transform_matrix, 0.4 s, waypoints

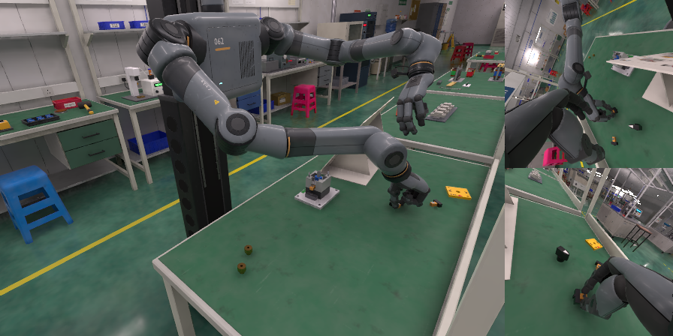R 631 93 700, -12 11 -99, 71 70 -1, 0, tips 16 35 124, 24 56 125, 6 44 72, -13 40 64. L 607 209 892, 38 -1 -93, 17 98 5, 61, tips 17 -8 124, 27 -85 125, 6 -85 125, -13 -40 66. Base. Camera 732 -658 1163, -58 68 -46, 77 63 -5
right matrix: -0.689 0.715 -0.122 0.631 0.706 0.700 0.112 0.093 0.165 -0.009 -0.986 0.700; gripper: 0.000; thumb: 0.016 0.035 0.124; index: 0.024 0.056 0.125; middle: 0.006 0.044 0.072; ring: -0.013 0.040 0.064
left matrix: -0.910 0.168 0.379 0.607 0.175 0.984 -0.015 0.209 -0.376 0.053 -0.925 0.892; gripper: 0.061; thumb: 0.017 -0.008 0.124; index: 0.027 -0.085 0.125; middle: 0.006 -0.085 0.125; ring: -0.013 -0.040 0.066
base: 0.000 0.000 0.000

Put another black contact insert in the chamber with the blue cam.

right matrix: -0.694 0.709 -0.125 0.630 0.702 0.705 0.104 0.093 0.162 -0.016 -0.987 0.701; thumb: 0.017 0.045 0.121; index: 0.023 0.048 0.122; middle: 0.006 0.044 0.068; ring: -0.013 0.040 0.060
left matrix: -0.914 0.153 0.376 0.607 0.159 0.987 -0.016 0.209 -0.374 0.045 -0.926 0.892; middle: 0.006 -0.086 0.125
base: 0.000 0.000 -0.001
